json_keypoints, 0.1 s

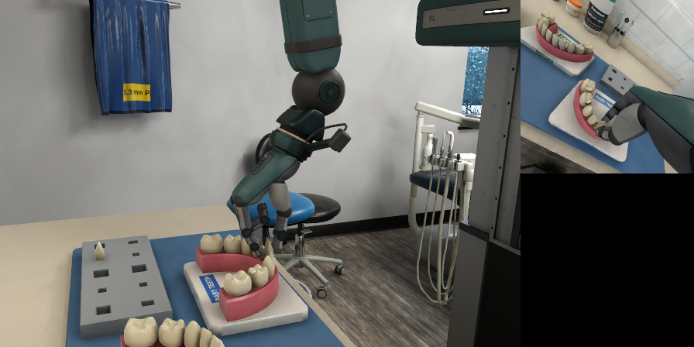R 441 23 980, -16 9 -98, 98 -11 -16, 1, tips 15 36 124, 16 59 126, 7 45 63. Base. Camera 660 630 1248, -31 -92 -24, -95 32 1
{"arm": {"points": [459.7, 12.4, 1098.1, 430.5, 23.9, 981.8, 451.5, 21.5, 978.2], "thumb": [15.5, 35.7, 124.2], "index": [15.6, 59.2, 125.6], "middle": [6.6, 45.1, 62.6]}, "base": [0.0, 0.0, 0.000]}

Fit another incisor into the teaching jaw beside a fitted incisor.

{"arm": {"points": [459.2, 13.3, 1093.8, 430.7, 24.4, 977.4, 450.3, 22.2, 974.1], "thumb": [16.6, 46.0, 121.1], "index": [17.7, 47.9, 121.5], "middle": [6.6, 45.1, 62.5]}, "base": [0.1, 0.0, 0.000]}
